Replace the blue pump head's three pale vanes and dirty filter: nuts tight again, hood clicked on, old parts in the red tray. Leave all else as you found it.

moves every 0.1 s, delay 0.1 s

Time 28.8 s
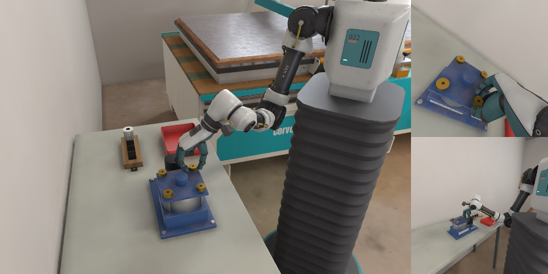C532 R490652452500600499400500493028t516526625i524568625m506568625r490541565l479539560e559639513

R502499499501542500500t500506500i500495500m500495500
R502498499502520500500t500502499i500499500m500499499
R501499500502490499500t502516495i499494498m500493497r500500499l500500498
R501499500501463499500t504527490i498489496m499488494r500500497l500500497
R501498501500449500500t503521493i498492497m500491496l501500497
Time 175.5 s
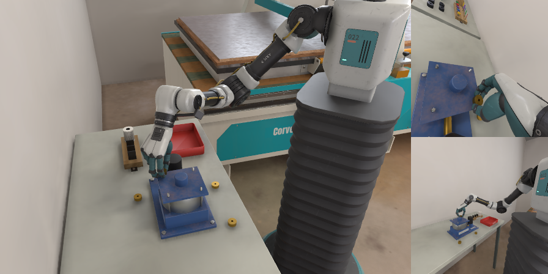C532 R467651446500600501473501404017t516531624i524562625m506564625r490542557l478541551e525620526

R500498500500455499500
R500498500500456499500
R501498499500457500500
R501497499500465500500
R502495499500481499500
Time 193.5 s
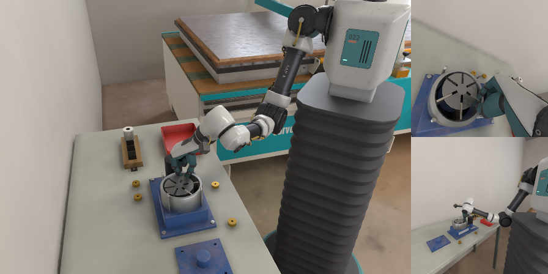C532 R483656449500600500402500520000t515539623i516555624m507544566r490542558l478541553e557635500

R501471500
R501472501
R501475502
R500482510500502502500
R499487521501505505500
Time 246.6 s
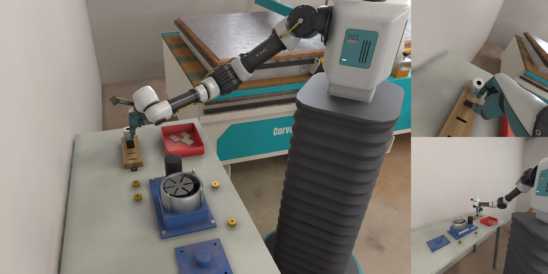C532 R427663522477597493472500596004t515533625i516561625m506543575r490540566l479539560e520613535

hold
R496502499
R492506498
R491508497
R492508497
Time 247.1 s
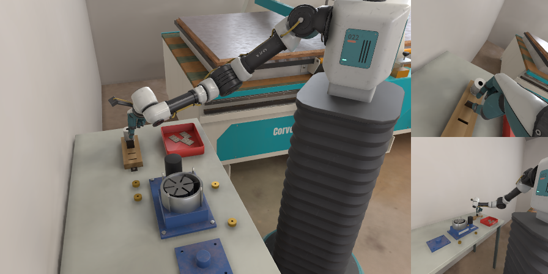C532 R425665522477597493472501596004t515533625i516561625m506543575r490540566l479539560e519613531

R495507498
R500508499
R502508500
R502506501t500506500i500496500
R502503500
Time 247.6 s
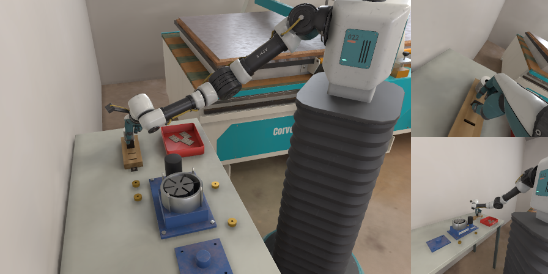C532 R422671521477597493472500596004t515533625i516561625m506543575r490540566l479539560e518613523

Rt500506499i501495500
R502498500500501500500t500506499i501495500
Rt500505500i501495500
Rt500501499i500498499
Rt501505498i501494497m500500498r500500498l500500498
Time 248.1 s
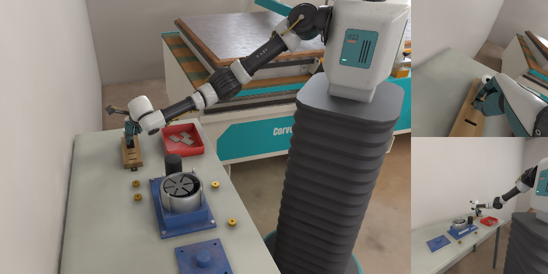C532 R422672521477597493473501596000t515540625i516556626m506543575r490540566l479539560e518612522

R502497500t501506497i501493497m500500497r500500497l501500497
R502490500t501507498m500500497r500500497
R502482501m500500497r500500497l501500497
R502479501m500500497r500500497
R502479499500499500500m500500497r500500497l500500498
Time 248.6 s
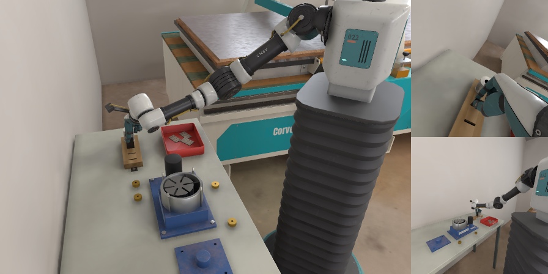C532 R422668521477597493473500596000t515540624i516555625m506544570r490540562l479539556e518612525

R506482495500495500500m500500497r500500497l500500498
R510484489500491500500
R515482482500486500500m500500497r500501498l500501498
R519478475500482500500
R524475468500477500500
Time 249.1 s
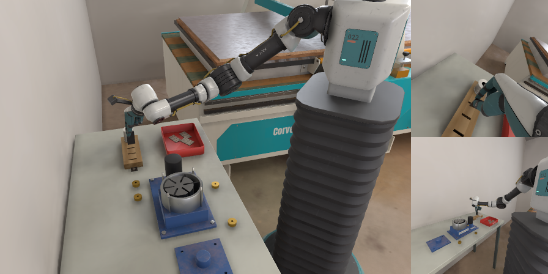C532 R426660516478597490461500592000t515540624i516555625m506544567r491540559l479540553e520613534

R528473462500473500500m500501499r499501499l500501499
R531473458500471500500
R532475455500470500500
R533478453500469499500
R533480451500468499500
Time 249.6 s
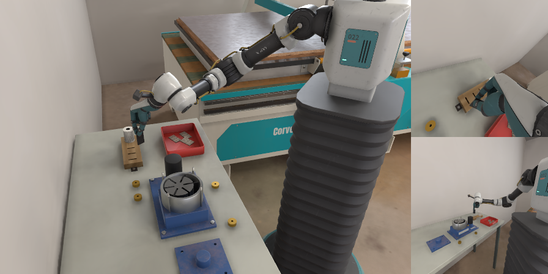C532 R441647496484597482422499563000t515540624i516555625m507545565r490542558l478541552e522611549

R533484451499469500500
R534487450499469500500
R534490450499469500500
R534493449500469500500
R534496449500469500500
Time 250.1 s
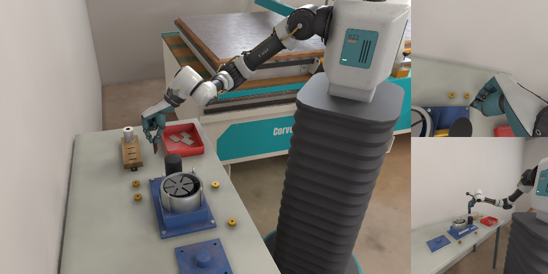C532 R460639469497597476400499509000t515540624i516555625m507545565r490542558l478541552e526616546

R535498448499470500500
R535499449500470500500
R534500451500470500500
R531503455500472500500
R528505460499474500500
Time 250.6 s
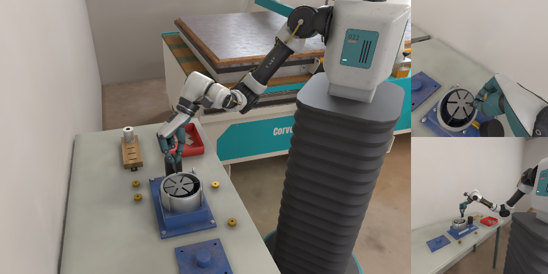C532 R479639442511597479411500454000t515540624i516555625m507545565r490542558l478541552e536628524

R521505471499481500500
R513503482500488501500
R507501492500494500500
R504499497
hold
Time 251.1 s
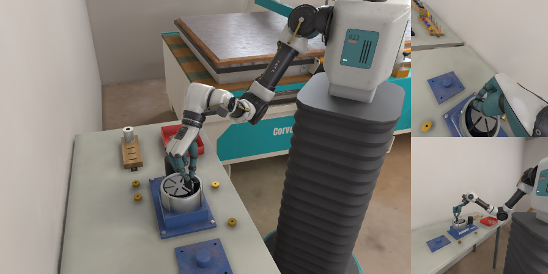C532 R488642428517597483429499429000t515540624i516555625m507545565r490542558l478541552e541631511

hold
hold
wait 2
R499502500500500499500
R498505501501500498500
R498505501
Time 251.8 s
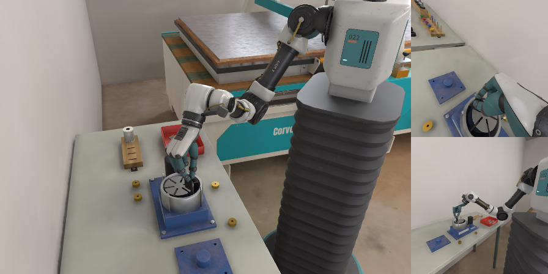C532 R488642428518597483430500429000t515540624i516555625m507545565r490542558l478541552e541631511

R500505500
R502505500
R502505500
hold
hold
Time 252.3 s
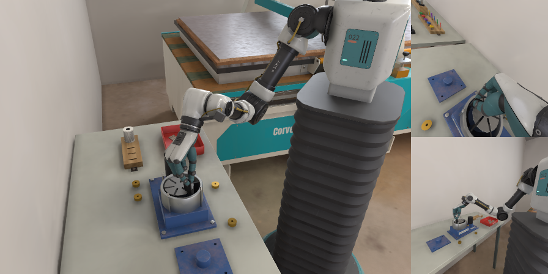C532 R488646428519597483429502429000t515540624i516555625m507545565r490542558l478541552e542631511

R501498500
hold
hold
R502494500
R502489500
R501488500
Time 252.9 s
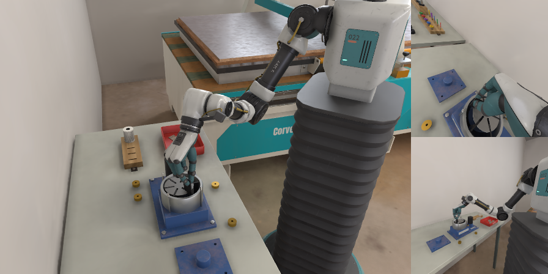C532 R488645428519597483429501429000t515540624i516555625m507545565r490542558l478541552e541631511

R501490501
R501493500
R501495500
hold
R502498500
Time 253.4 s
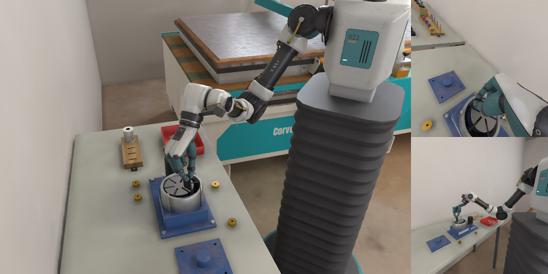C532 R487642428519597483429502429000t515540624i516555625m507545565r490542558l478541552e540630511

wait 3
R502501500
R502504500
R501505500
R501505500
R501506500
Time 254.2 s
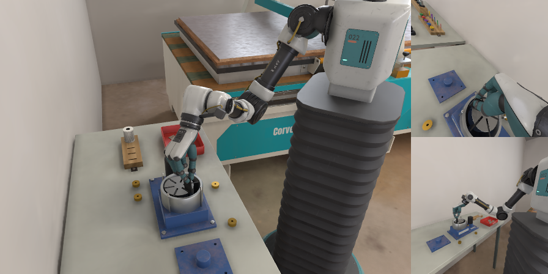C532 R488644428519597483430502429000t515540624i516555625m507545565r490542558l478541552e541630511

R502505500
R502502500
hold
hold
R501505500
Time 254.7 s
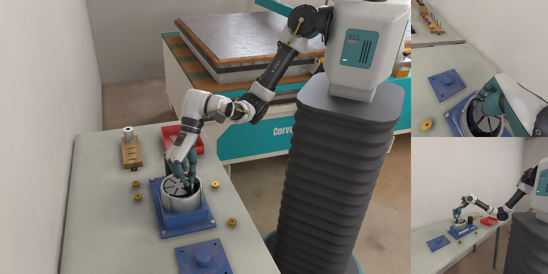C532 R488646428519597483429502429000t515540624i516555625m507545565r490542558l478541552e542631511

R501513500
R501517500
R501517500
R501517500
R501515500
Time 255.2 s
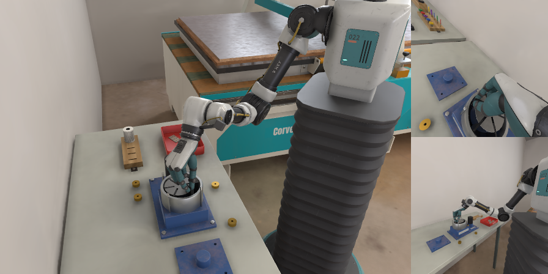C532 R488653428519597483430501429000t516539624i517554625m507545565r490542558l478541552e544632512

R501508499
hold
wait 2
Rt499504499i500498500
Rt499500500i500499500
R500498500t500498500i500502500
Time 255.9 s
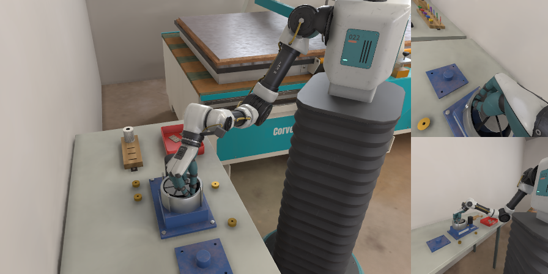C532 R488658428519597483429501429000t516539625i516554625m507545565r490542558l478541552e545633513

R501496500t500496500i500504500
R501490500t499494500i499507500m500500502r500500502l500500502
R501484500t498494500i499508500r500498503
R501479500t498495499i499506500m500498505r500499506l501498505
R502478500t499499499i499501500m500498505
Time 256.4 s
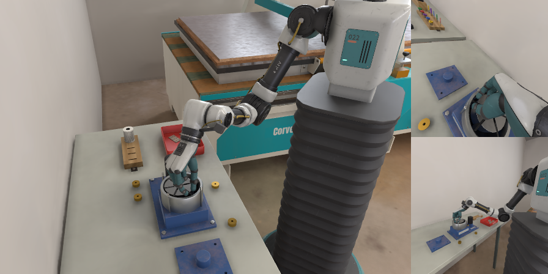C532 R488653428519597483429501429006t516532625i516561625m507545567r490540560l478541554e544633513

R502480500t500501500i500499500m500500502r500500504l500500503
R502483500m500500502l500500502
R501490500m500500502r500500502l500500502
Rm500500503
hold
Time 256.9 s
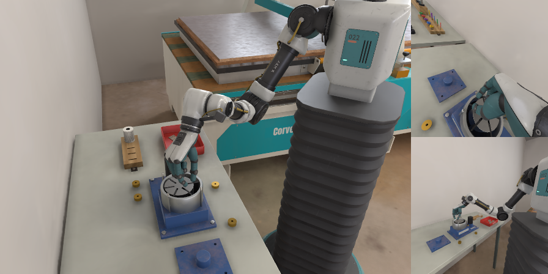C532 R488646428519597483429501429005t515532625i516562625m507543572r490540566l478539559e542631511

Rm499501502
hold
Rt500495501i500507502m499500505
Rt499482502i501520503m499504522
Rt499467501i503533501m499526543
Rt500463498i506532498m500552544
Rt501473496i505523496m501552526
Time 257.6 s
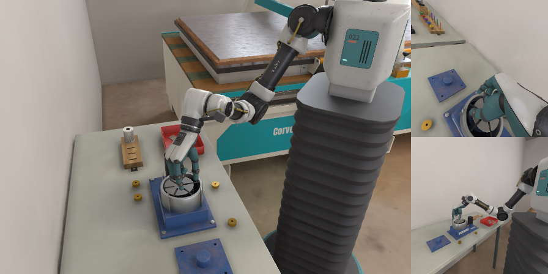C532 R488646428519597483429502429036t514515627i517582628m505549600r490540566l478539559e541631511

Ri505512497m501537507
Rm501517500
hold
hold
R504498491501499501500t500512501i500493501m500494499
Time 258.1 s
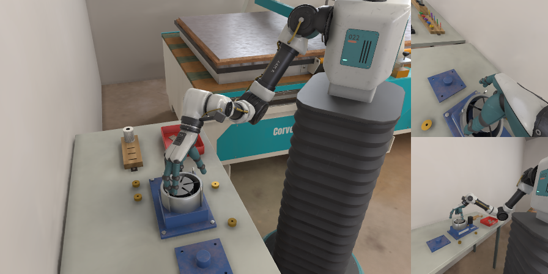C532 R488646428519597483429502429096t515488623i524606624m506606626r490540566l478539559e541631511

R507499481502497502500t500517501i500488501m500488499
R510503470503494503500t500515501i500486501m500488500
R512508461504493505500t500512500i500488500m500487500
R514515454504491506500t500512500i500488500m500487500
R515521452504490507500t500507500i500489500m500488500
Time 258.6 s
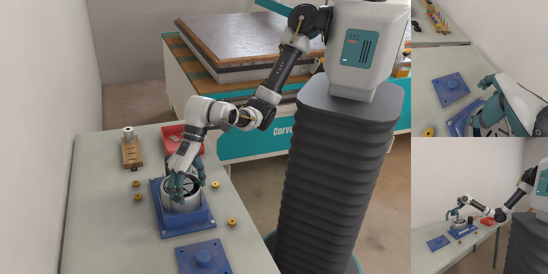C532 R491648417515598489435502424070t515506624i524590626m506592625r490540566l478539559e548630496

R514525454504490508500t500505500i500496500m500495500
R514527458504490507500i500496500m500495500
R511528468503492506500t499500500i500500499m501500500
R508526478502494506500t500501500i500497500m500498500
R505521488501495505500i500499500
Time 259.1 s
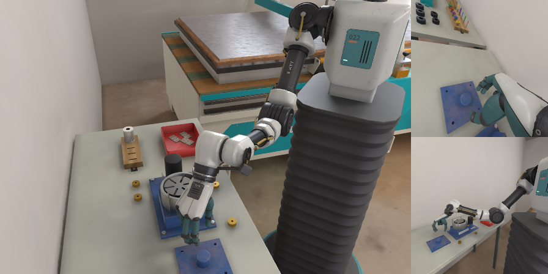C532 R497662394505600499450501414051t515514624i524580625m506580625r490540566l478539559e557623476

R503515494500496503500t500499500i500500501m499500500
R501508499t500501500i500499500m500499500r500500499
R501503500500500501500i500499500r501500500
Rt500501500r500500501
Rr500500501
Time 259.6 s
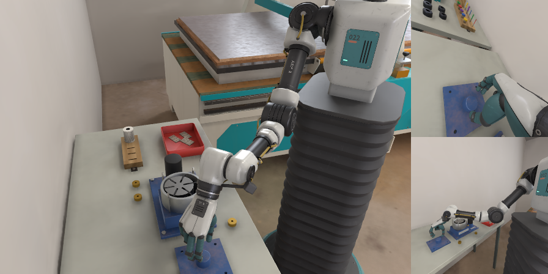C532 R498670390500600500455500411049t515515624i524578626m506579625r490540566l478539559e558622474

hold
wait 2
R501506500
R501513500
R501516501
R500515500
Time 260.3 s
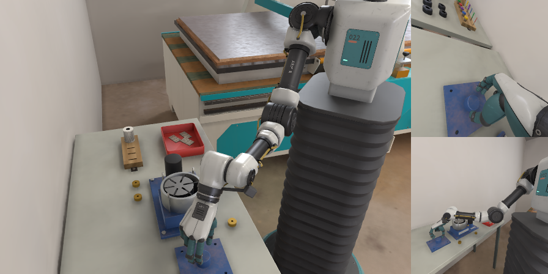C532 R498674390500600500454500411048t515515624i524578626m506579625r490540566l478539559e558622474

R501513500
R501510501t500506500i500494500m500494500
R502506501t500512500i500488500m500488500
Rt500512500i500488500m500488500
R501499500t500507500i500494500m500495500
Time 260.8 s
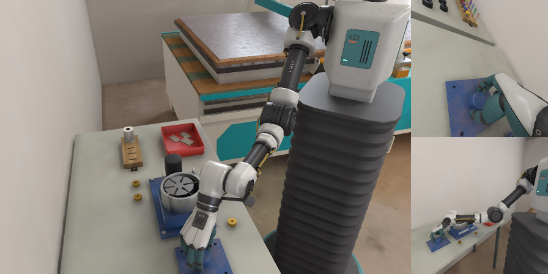C532 R498681390500600500454500411037t515520625i524572626m506573625r490540566l478539559e557621473

Rt501507498i499496498m500498498r500500499
Rt502520494i499491497m500492496r500500497l501500498
Rt503532489i498484495m499486494
Rt503533488i498483495m499485494r500500497l501500497
R501494500t503534488i498482495m499484495r500500497
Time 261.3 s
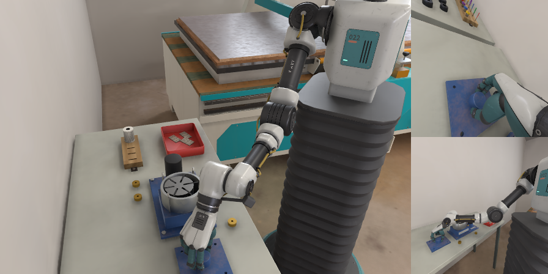C532 R498681390500600500454500411032t515523624i524570625m506570625r490540564l479539558e557621473

R501489501t503533488r500500497l500500498
R500481503i498481495m500484494r500500497l500500498
R499472508r500500497l500501498
R497460513
R495451517r500501497l500501498
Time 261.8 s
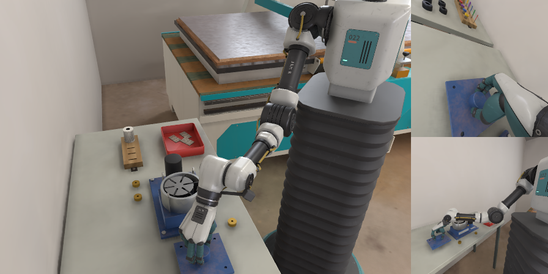C532 R498675391500600500454500411031t515523624i525570626m506570625r490540560l479540554e558623475

R495446519
R494446521
R493451524t504533488r499501499l500501498
R492459528
R489470535
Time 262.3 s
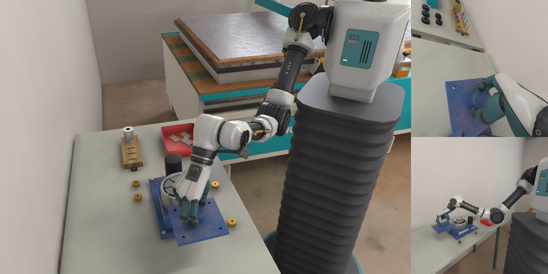C532 R494650402500600500454500411031t515523624i525569626m506570625r490541557l478541552e554625481

R487481541r500502499
R485489547500499500500
R485494548
R487499543
R490503535
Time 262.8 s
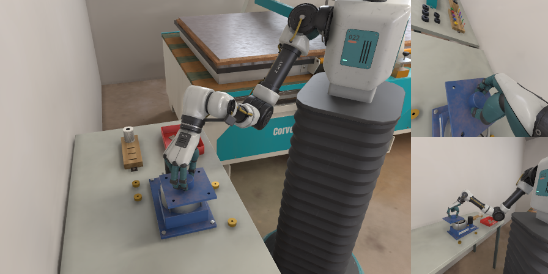C532 R486641425500600500455500411031t515523624i525569626m506570625r490543556l478542551e542629501

R493505525
R496505517
R498502509
hold
hold
